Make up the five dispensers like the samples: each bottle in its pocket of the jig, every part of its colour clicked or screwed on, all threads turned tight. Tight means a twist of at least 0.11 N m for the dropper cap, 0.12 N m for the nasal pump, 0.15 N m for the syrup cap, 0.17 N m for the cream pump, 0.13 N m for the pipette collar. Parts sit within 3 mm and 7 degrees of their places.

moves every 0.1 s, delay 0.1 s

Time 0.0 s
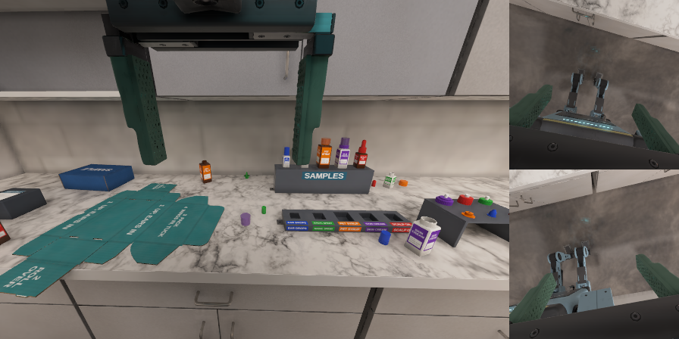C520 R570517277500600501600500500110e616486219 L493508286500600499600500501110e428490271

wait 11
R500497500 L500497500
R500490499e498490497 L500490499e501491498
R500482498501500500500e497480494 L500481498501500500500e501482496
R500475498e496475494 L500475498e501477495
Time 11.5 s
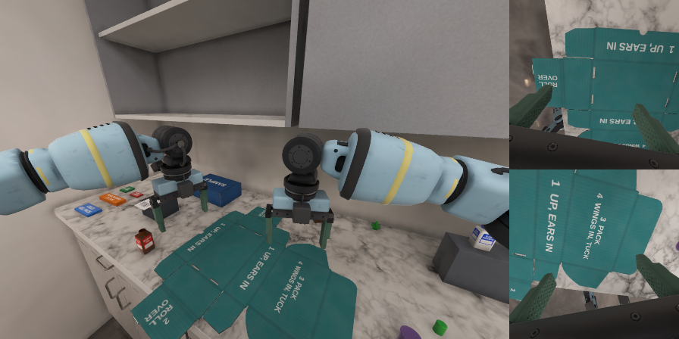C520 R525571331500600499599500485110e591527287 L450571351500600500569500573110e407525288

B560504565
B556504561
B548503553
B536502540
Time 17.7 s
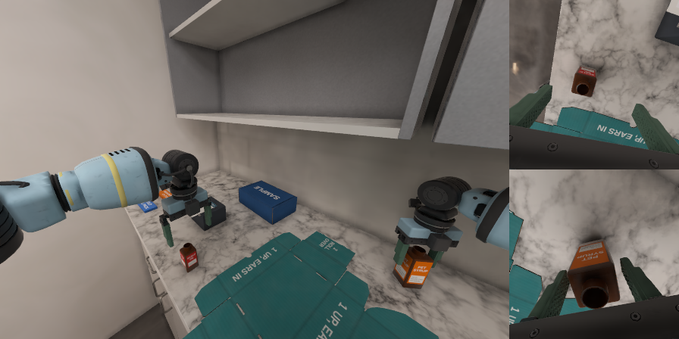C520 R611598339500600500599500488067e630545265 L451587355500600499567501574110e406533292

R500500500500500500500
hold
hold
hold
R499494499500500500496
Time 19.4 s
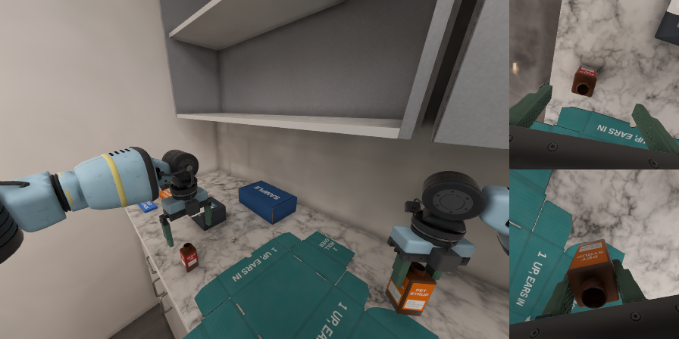C520 R586587317500600500599500488048e634541258 L451587355500600499567501574110e407533292

hold
L495511494500502500460
L491523490501503500460
L492531492501502500460
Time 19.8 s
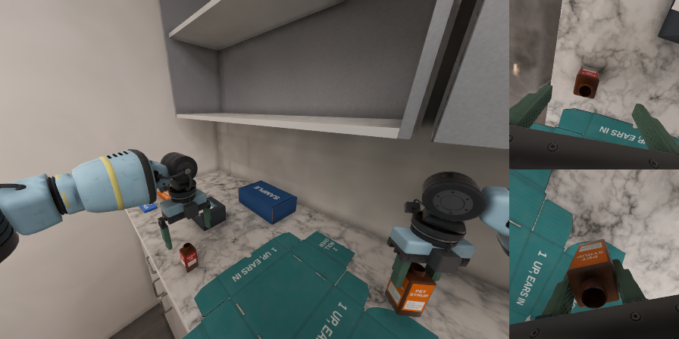C520 R586587317499600500599501488048e634541258 L449590353500600499568501573103e405533292

L496532496500501500464
L499531498
L500526499
L500515500
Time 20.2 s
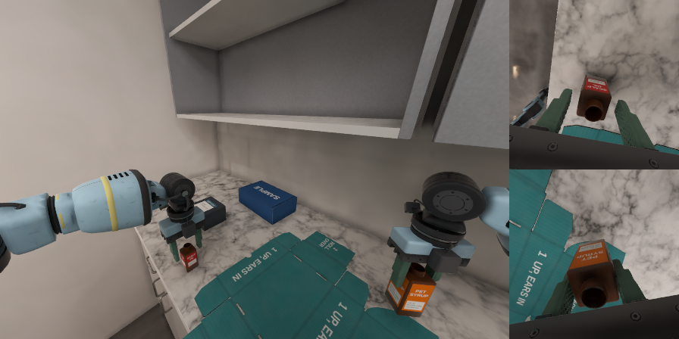C520 R586587317500600500599500488048e634541258 L448603351500600500569500572060e401540291

hold
hold
hold
L501500500500501500475
hold
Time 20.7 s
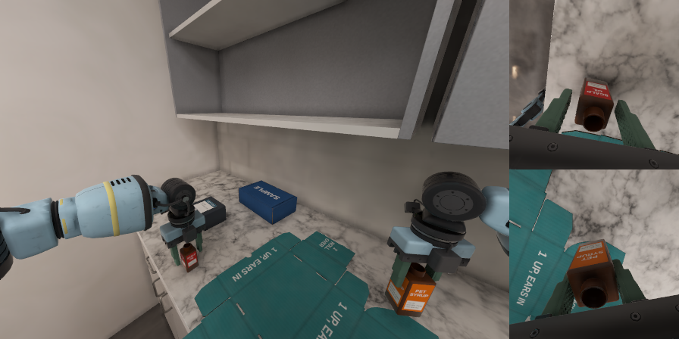C520 R586587317500600500599500488048e634541258 L448606351500600500569500572059e401541292

L500500500
hold
R493498502 L499494499
R481496505500499500500 L497483499500501500496
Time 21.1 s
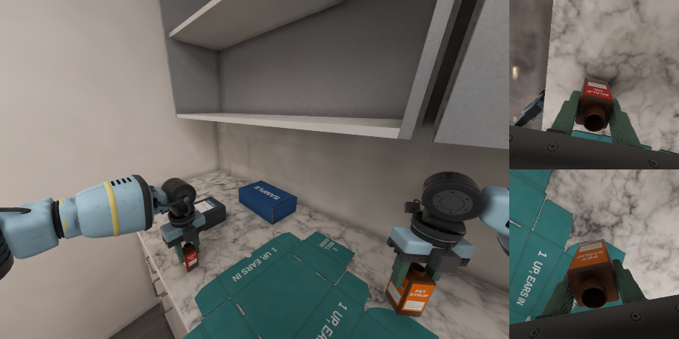C520 R586587317500600500599500488048e634541258 L448606351500600500570500571038e401541292

R467495509500497500500e483491523 L491474496500505500500e492486494
R455494511500496500500e476488532 L483473492500511500500e485483489
R448492511500495500500e470489534 L472477487500517500500e476490485
R445493510500495500500e467491534 L463483483500523500500e468494479
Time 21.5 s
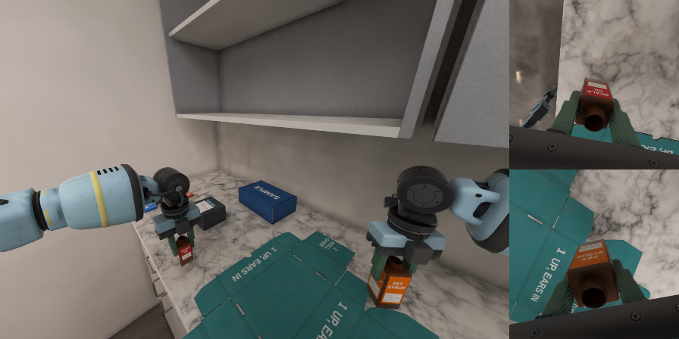C520 R573585321500600500600500491048e627537267 L444597349500600500576500565038e397536289

R445495508501496500500e465492532 L458490481499526500500
R444496505501496500500e463492530 L459494481499526500500
R444497503500495500500e461493527 L466496484500522500500
R445498501500495500500e459494525 L475498488500516500500
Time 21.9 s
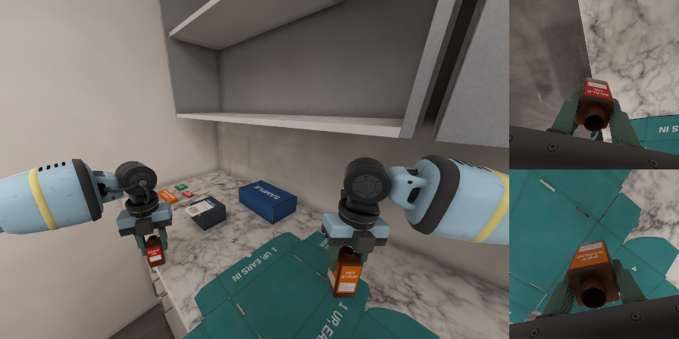C520 R549582324500600500600500498048e612533281 L428591341500600500594500534038e383535279

R445499498500495501500e459496522 L485499493500510501500
R445500496500495501500e456496520 L494501497
R445500494500495500500e455496517
R445499492500495500500e455496514
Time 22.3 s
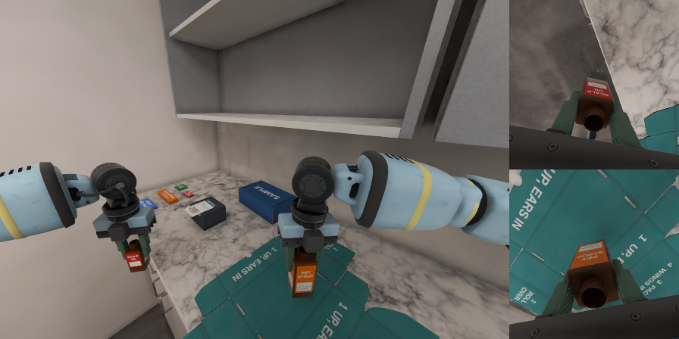C520 R524582324500600500600500506048e593531291 L421591338500600500598500518038e378535274

R445501489500495501500e455498511
R446502487501495501500e453499509
R447502485501496500500e454498506
R449503483500496500500e453501503 L500500500
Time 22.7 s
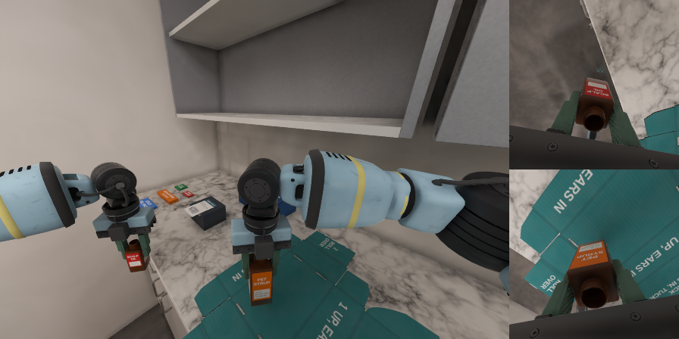C520 R500582320500600500599500513048e573530296 L421591338500600500598500518038e378535274

R455503484500496500500e460499500
R466503487500497501500e470501499
R479502491500498501500
hold
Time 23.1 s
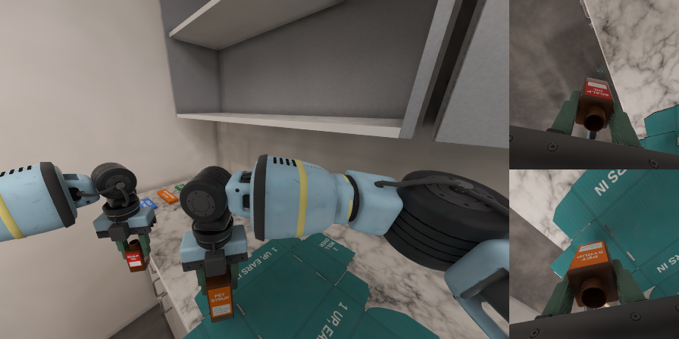C520 R481583314500600500598500518048e556530297 L421591338500600500598500519038e378535274

R499500499
hold
hold
B498498498
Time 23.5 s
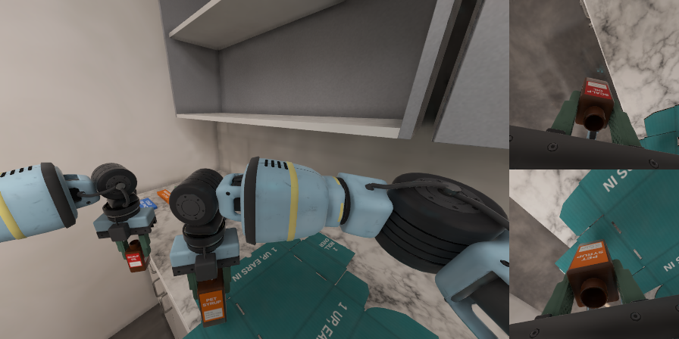C520 R479584313499600500598501519048e554531297 L421591338500600500598500519038e378536274

B494494491
B489487480
L502498498500500500500 B483480470
B477474463
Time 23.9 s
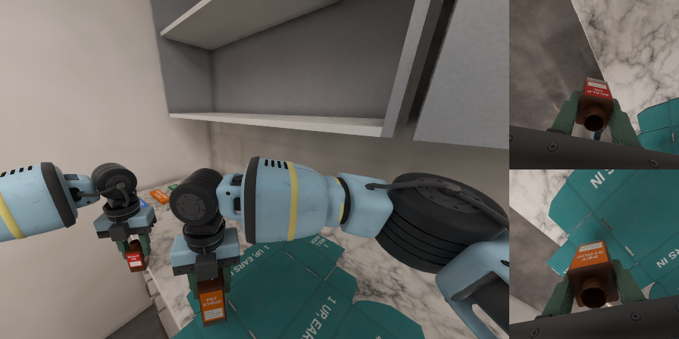C520 R479584313500600500598500519048e553531298 L421591338500600500598500519038e377535273

L502499499 B473470457
B471468453
B470468451
B471469452
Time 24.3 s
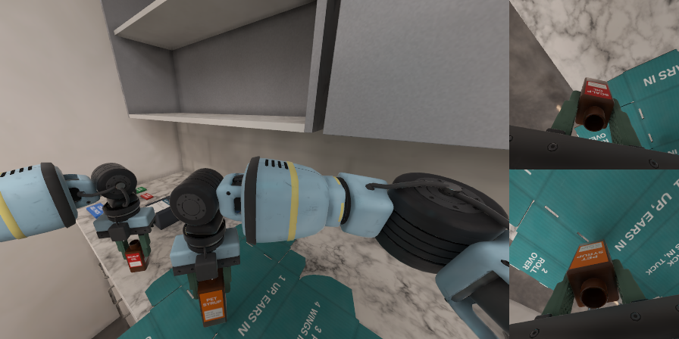C520 R479584313499600500598501519048e551531300 L421591338500600500598500519038e375536274

B474471456
B477474462
B482480470
B488486479
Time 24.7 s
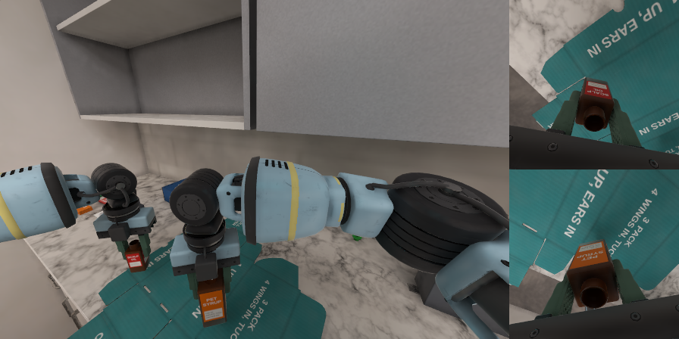C520 R479584313499600500598501519048e551531299 L420591338500600500598500519038e376536274

R498500501500500499500 B494493489
B498496495
R498501501 B498494493
B495488486
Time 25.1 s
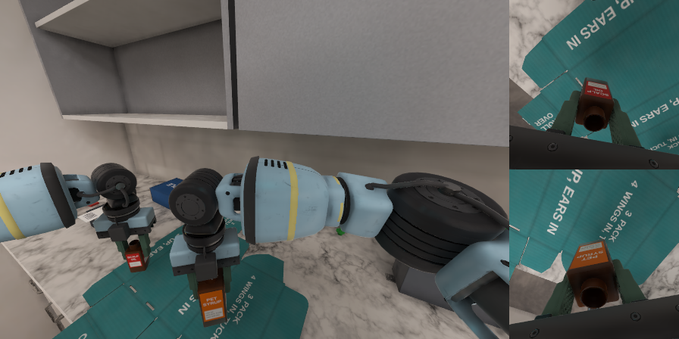C520 R479584313500600500598500519048e554531297 L421591338500600500598500519038e378536274

B492481477
B489475470
B488470465
B486468461
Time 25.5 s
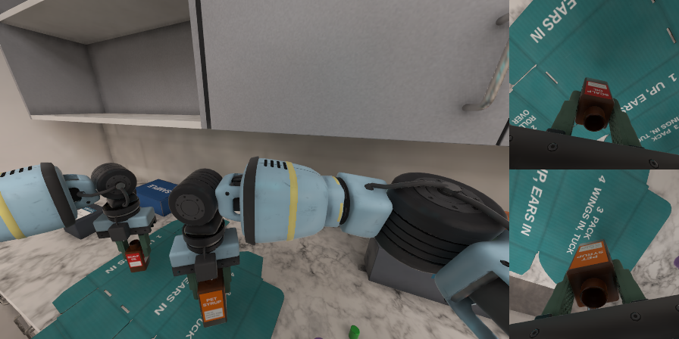C520 R479584313500600500598500519048e554531297 L421591338500600500598500519038e378536274

B486466459
B485465458
B485466459
B486468461
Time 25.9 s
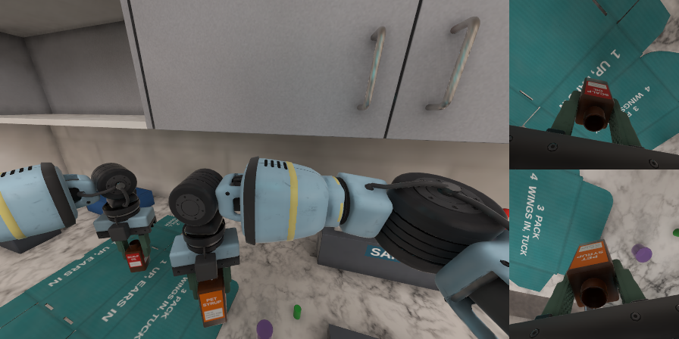C520 R479584313500600500598500519048e550531299 L421591338500600500598500519038e375536273

B488471464
B490475470
B492480476
B494486483
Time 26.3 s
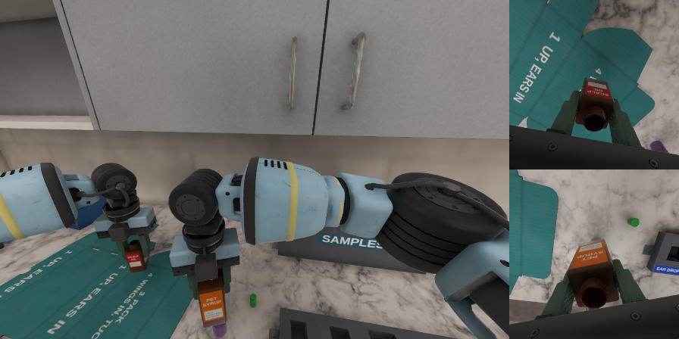C520 R479584313500600500598500519048e552531298 L420591338500600500598500519038e376536274

B497492490
B499497495
B500495494
B499489488
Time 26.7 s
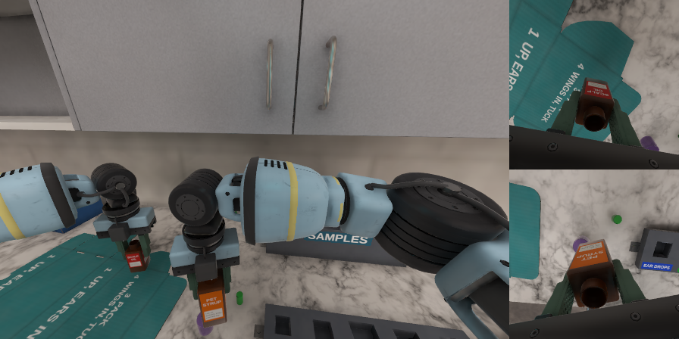C520 R479584313500600500598500519048e554531297 L421591338500600500598500519038e378536274

L502499500 B499483481
R504499500 B498477475
B498472469
B498468465
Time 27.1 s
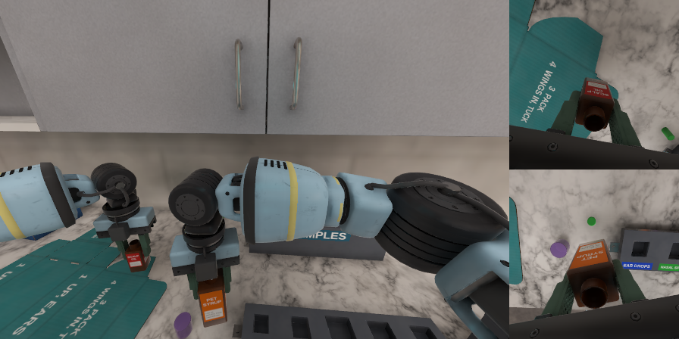C520 R479584313500600500598500519048e551531298 L421591338500600500598500519038e376536273

B497466462
B497465461
B497465461
B497465462
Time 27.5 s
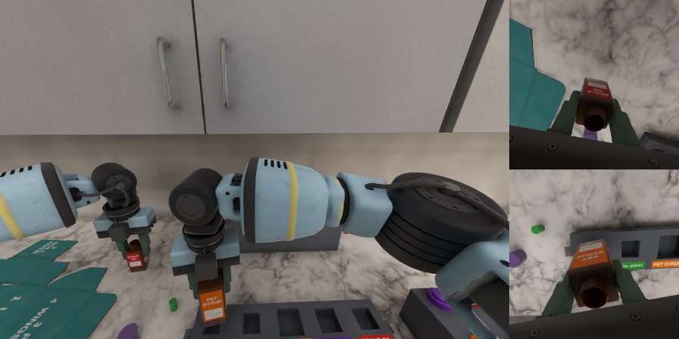C520 R479584313500600500598500519048e550531298 L421591338500600500598500519038e375536273

B497467463
B498471467
B498475472
B499480477
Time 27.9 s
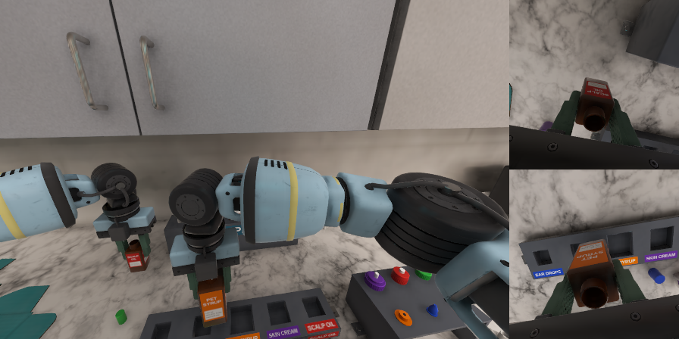C520 R479584313499600500598500519048e551531298 L420591338500600500598500519038e375536273

B499485483
B500491490
hold
hold
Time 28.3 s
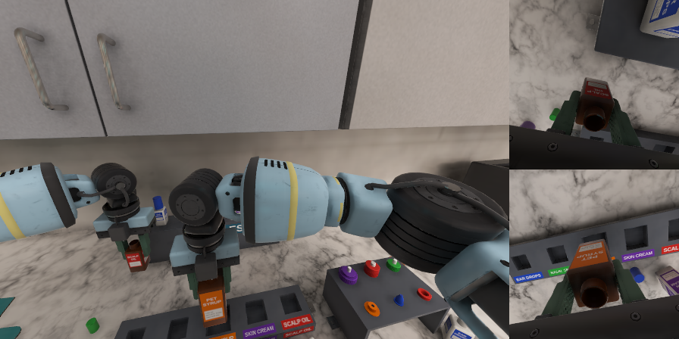C520 R479584313500600500598500519048e553531297 L420591338500600500598500519038e377536274

hold
hold
hold
hold
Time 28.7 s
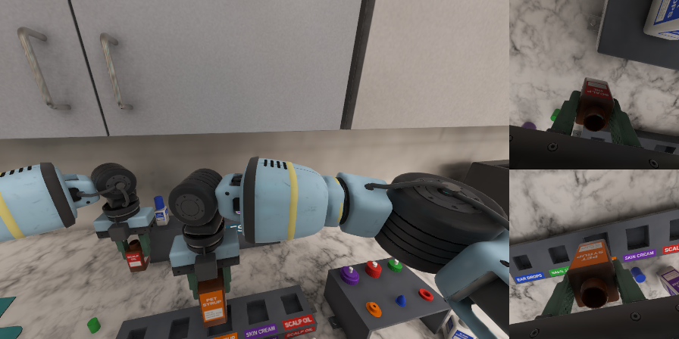C520 R479584313500600500598500519048e554531297 L421591338500600500598500519038e378536274

hold
hold
R502508501
R504517502
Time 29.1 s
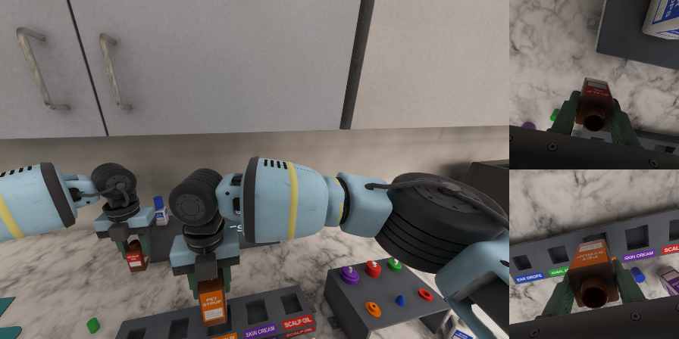C520 R479584313500600500598500519048e554531297 L421591338500600500598500519038e378536274

R503519501
R502515500
R500512500
R500512500
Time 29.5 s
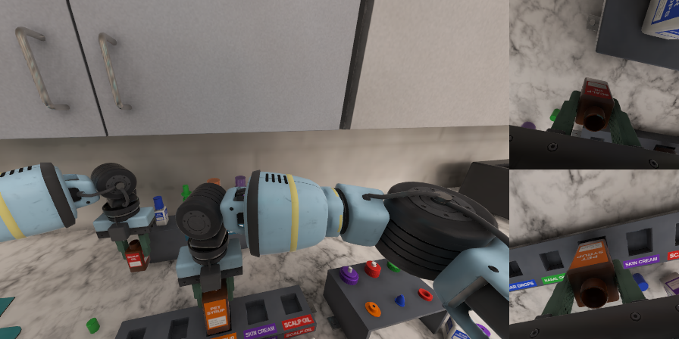C520 R480592313500600500598500519048e555535298 L421591338500600500598500519038e378536274

R500513500
R500512500
hold
R500502499
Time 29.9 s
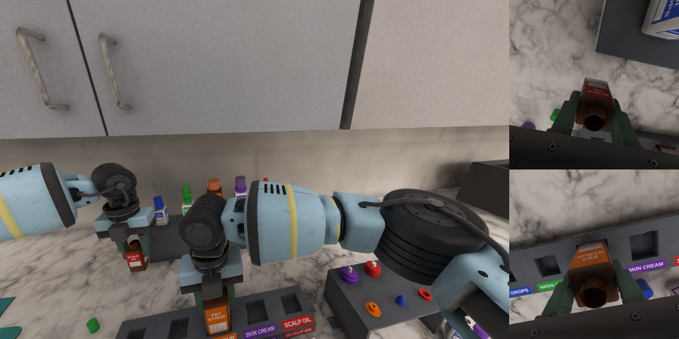C520 R480596313500600500598500519048e555538299 L421591338500600500598500519038e378536274

hold
hold
R500502499499500500517
hold
hold
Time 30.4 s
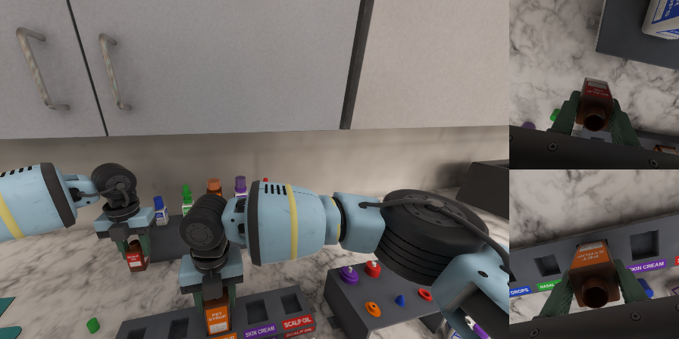C520 R480596313500600500598500519059e555538299 L421591338500600500598500519038e378536274

hold
R500493501
R500482501
R501470500e502480496
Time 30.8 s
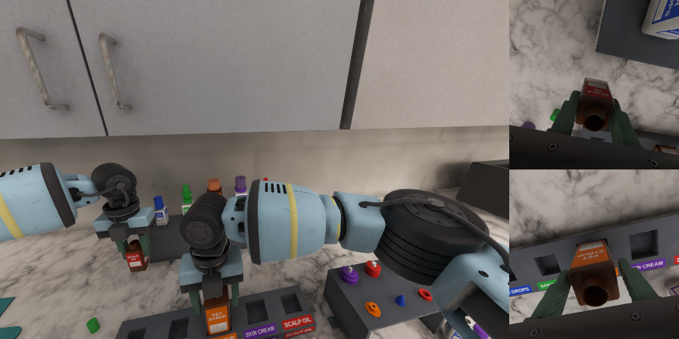C520 R480593313500600500598500519065e555536298 L421591338500600500598500519038e378536274

R503462500e503476495
R508463501 L506497499
R516473501 L517493497
R528482501 L531487496
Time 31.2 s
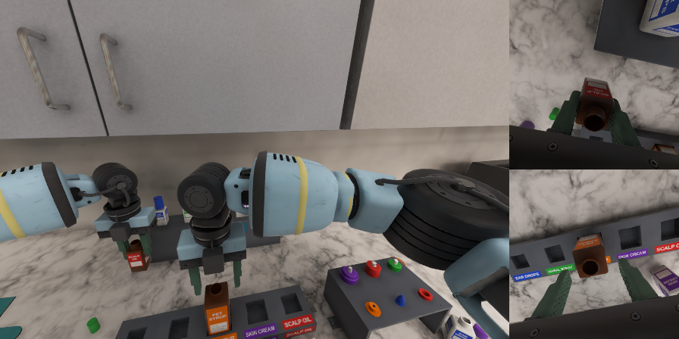C520 R483580313499600500598501519065e557529297 L422590338500600500598500519038e379535275

R541491501 L542484494
R548495501500501500500 L548482493
R551497501e548499493 L550482493e525484515
R552497501e550500490 L551485492
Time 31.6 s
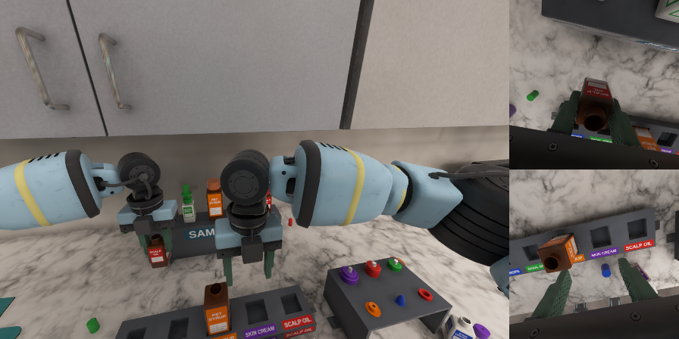C520 R503576314499600500598501518065e577528295 L443583335500600500598500519038e388530281

R552498502e549501487 L551489492
R552499502 L552490492
R552499502 L551487493500499500500
R552499501 L550484493
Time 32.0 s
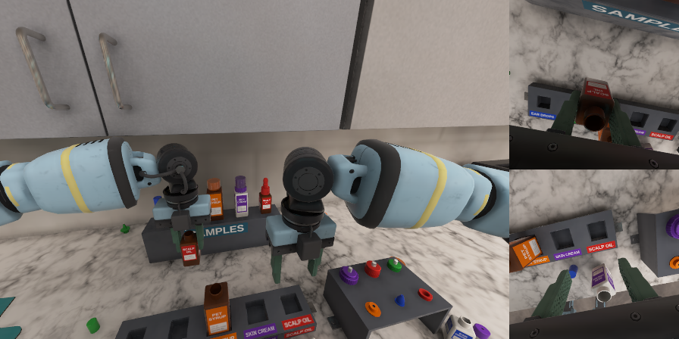C520 R526575314499600500598501518065e598529289 L465577332500600500598500519038e402525288

R552501501 L549482493
R552501502e540506475 L548484493
R552502502e537506473 L548491493e539490507
R552503501e535507472 L546501493
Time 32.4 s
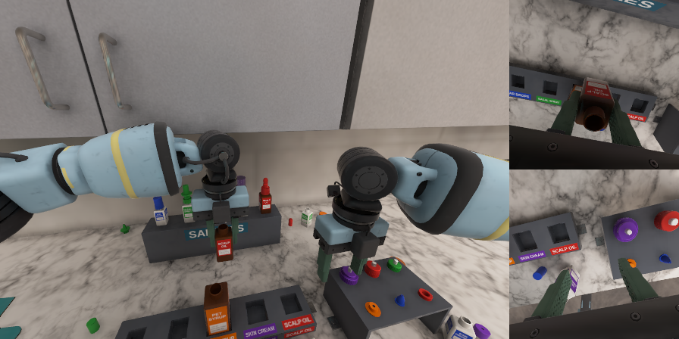C520 R546575315499600500598501518065e611531281 L483571329499600500598501520038e415522292

R551504502 L545513493
R551506502 L544524494
R551507502 L543528495500499499500
R551507502 L543529494
